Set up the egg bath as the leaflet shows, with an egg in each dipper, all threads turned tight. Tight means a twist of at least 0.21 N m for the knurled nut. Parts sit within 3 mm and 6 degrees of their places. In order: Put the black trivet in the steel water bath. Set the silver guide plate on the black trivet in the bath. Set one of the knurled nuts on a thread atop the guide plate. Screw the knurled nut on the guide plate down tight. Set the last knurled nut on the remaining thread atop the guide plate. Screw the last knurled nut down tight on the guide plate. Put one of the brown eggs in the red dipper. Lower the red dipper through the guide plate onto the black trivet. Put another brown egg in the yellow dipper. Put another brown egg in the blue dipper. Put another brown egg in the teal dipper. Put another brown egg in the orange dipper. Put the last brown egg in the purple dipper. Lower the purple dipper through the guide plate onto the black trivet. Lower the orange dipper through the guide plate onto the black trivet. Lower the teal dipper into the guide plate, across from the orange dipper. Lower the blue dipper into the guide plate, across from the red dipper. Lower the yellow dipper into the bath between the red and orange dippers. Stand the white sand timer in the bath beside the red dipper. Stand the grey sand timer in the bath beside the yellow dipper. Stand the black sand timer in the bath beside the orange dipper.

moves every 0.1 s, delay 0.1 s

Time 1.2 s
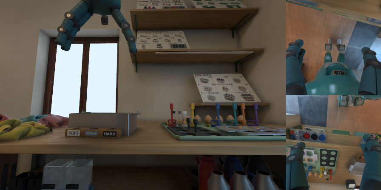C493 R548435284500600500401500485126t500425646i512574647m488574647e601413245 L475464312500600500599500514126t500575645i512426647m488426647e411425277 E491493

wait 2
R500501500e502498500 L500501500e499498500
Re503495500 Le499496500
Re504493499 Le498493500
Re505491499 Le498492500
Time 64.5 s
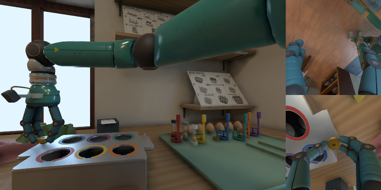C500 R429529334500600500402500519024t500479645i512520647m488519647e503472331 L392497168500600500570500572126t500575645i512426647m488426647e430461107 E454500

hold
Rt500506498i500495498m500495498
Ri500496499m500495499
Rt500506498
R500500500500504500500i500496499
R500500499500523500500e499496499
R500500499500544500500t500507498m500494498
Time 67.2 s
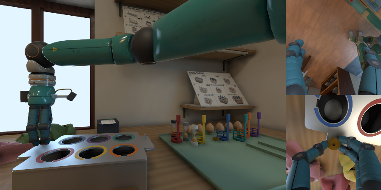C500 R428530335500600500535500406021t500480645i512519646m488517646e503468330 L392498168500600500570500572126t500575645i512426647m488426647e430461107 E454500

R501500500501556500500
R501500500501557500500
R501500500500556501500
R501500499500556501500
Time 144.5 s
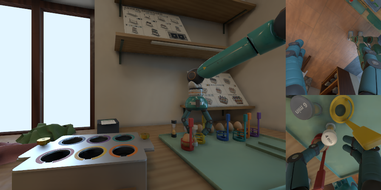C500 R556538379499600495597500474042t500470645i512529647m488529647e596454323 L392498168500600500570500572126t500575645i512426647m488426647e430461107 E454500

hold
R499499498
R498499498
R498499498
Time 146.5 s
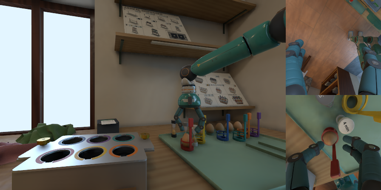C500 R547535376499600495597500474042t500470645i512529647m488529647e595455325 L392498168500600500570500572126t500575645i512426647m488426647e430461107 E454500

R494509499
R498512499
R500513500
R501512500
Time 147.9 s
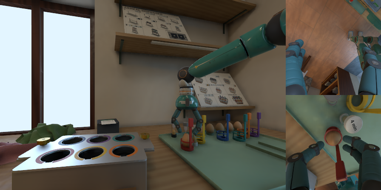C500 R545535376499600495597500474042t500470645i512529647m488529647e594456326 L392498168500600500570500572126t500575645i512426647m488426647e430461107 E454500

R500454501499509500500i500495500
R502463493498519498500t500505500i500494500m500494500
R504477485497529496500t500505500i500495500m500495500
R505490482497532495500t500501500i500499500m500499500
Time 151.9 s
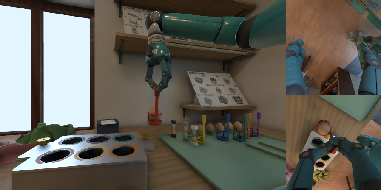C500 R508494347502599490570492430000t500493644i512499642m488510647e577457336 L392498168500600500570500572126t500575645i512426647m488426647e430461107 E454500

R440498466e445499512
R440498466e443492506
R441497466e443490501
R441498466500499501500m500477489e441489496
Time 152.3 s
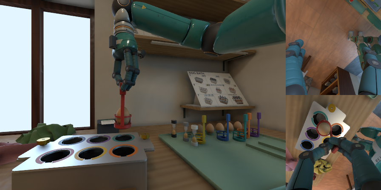C500 R483493333502600490571492430000t500493644i512499642m488510647e553458342 L392498168500600500570500572126t500575645i512426647m488426647e430461107 E454500

R441499467
R447503470
R457509475
R474515485
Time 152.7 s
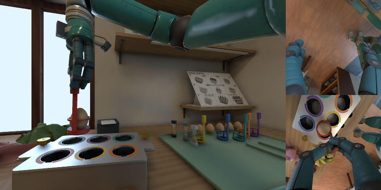C500 R458493319502599490572492431000t500493644i512499642m488510647e528455339 L392498168500600500570500572126t500575645i512426647m488426647e430461107 E454500

R489518494
R498513499
hold
hold
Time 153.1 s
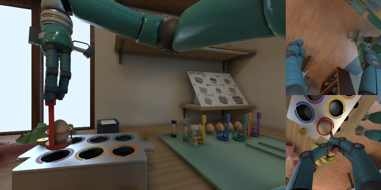C500 R451499315501599490572492431000t500493644i512499642m488510647e521458337 L392498168500600500570500572126t500575645i512426647m488426647e430461107 E454500

hold
R499502500499498499500
R498505500498497499500
R499507500497497498500
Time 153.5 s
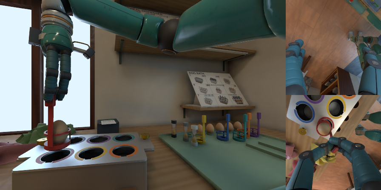C500 R451500315501599489572492431000t500493644i512499642m488510647e521459337 L392498168500600500570500572126t500575645i512426647m488426647e430461107 E454500

R499507500498498499500
R500507500
R500507500
R500505500
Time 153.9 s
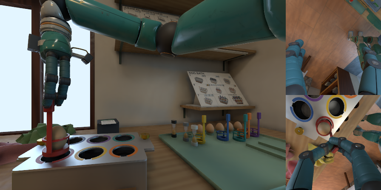C500 R450503315503599487574489434000t500493644i512499642m488510647e520461337 L392498168500600500570500572126t500575645i512426647m488426647e430461107 E454500

hold
hold
hold
R501500500
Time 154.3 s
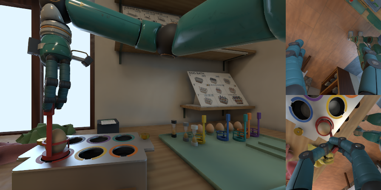C500 R450504315503599487574489434000t500493644i512499642m488510647e520461338 L392498168500600500570500572126t500575645i512426647m488426647e430461107 E454500

R502500501
hold
Rt500518490m500476488
hold
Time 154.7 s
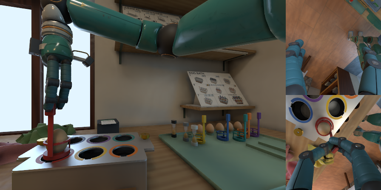C500 R451504315503599487574489434000t500493644i512499642m488510647e520461338 L392498168500600500570500572126t500575645i512426647m488426647e430461107 E454500

R500499500500500499500
hold
hold
R500501499
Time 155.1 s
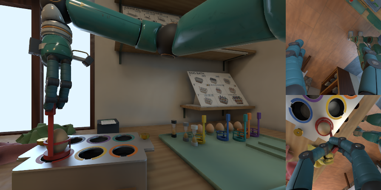C500 R451504315504599487574488434000t500493644i512499642m488510647e520461338 L392498168500600500570500572126t500575645i512426647m488426647e430461107 E454500

R499501499
hold
hold
hold
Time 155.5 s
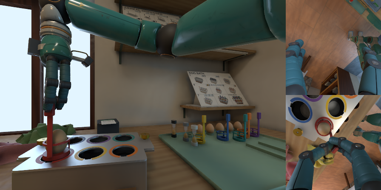C500 R450504315504599487574488434000t500493644i512499642m488510647e520461338 L392498168500600500570500572126t500575645i512426647m488426647e430461107 E454500

R500502500
R501504500
R501506500
R500506500
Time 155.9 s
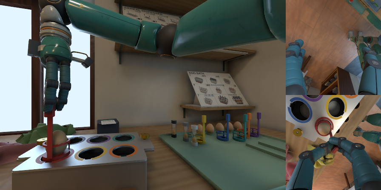C500 R450505315504599487574488434000t500493644i512499642m488510647e520462338 L392498168500600500570500572126t500575645i512426647m488426647e430461107 E454500

hold
hold
hold
R500499500
R500496500500499500500
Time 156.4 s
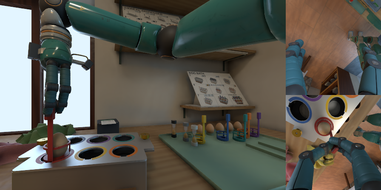C500 R450507315504599487574488434000t500493644i512499642m488510647e520463338 L392498168500600500570500572126t500575645i512426647m488426647e430461107 E454500

R500495501500496500500
R501495501500494500500
hold
R500498500500498500500t500517491m500476487
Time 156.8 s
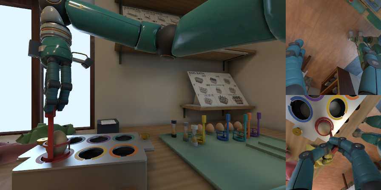C500 R451505315505599487577488438000t500493644i512499642m488510647e520462338 L392498168500600500570500572126t500575645i512426647m488426647e430461107 E454500

hold
hold
R500502500
R500505500
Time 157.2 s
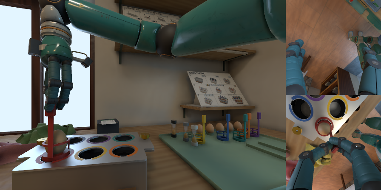C500 R451505315505599487578488439000t500492644i512499642m488510647e519462338 L392498168500600500570500572126t500575645i512426647m488426647e430461107 E454500

R500506500
R500505500
R500503500
hold
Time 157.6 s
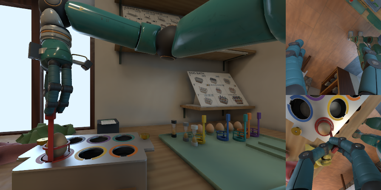C500 R451506315505599487578488439000t500492644i512499642m488510647e520463338 L392498168500600500570500572126t500575645i512426647m488426647e430461107 E454500

hold
R500498501
R500494501500502500500
R499493500500507500500
R498495500500512500500
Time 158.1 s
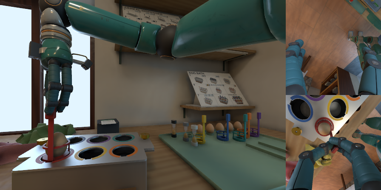C500 R450506315505599487578488438000t500492644i512499642m488510647e520462338 L392498168500600500570500572126t500575645i512426647m488426647e430461107 E454500

R499498500500509500500
hold
hold
R499502500
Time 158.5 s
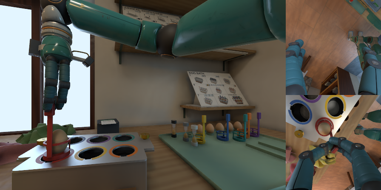C500 R450504315503599486570488430000t500492644i512499642m488510647e520462338 L392498168500600500570500572126t500575645i512426647m488426647e430461107 E454500

R499504500
R500506500
R500506500
R500504500
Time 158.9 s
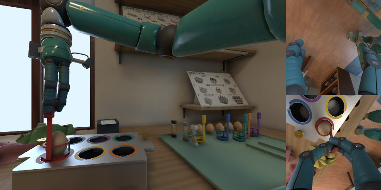C500 R450506315503599486570488430000t500492644i512499642m488510647e520462338 L392498168500600500570500572126t500575645i512426647m488426647e430461107 E454500

hold
hold
R500507500
R500515500
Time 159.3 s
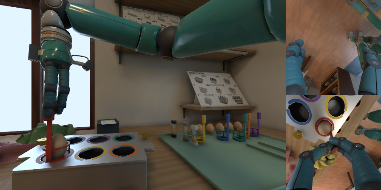C500 R450507315503599486570488430000t500492644i512499642m488510647e520463338 L392498168500600500570500572126t500575645i512426647m488426647e430461107 E454500

R501520499
R501520499
R501518500
R500515500
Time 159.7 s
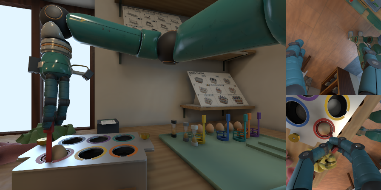C500 R450515315503599486570488430000t500492644i512499642m488510647e520467339 L392498168500600500570500572126t500575645i512426647m488426647e430461107 E454500

R500512500500500501500
R500510500
R500505500
hold
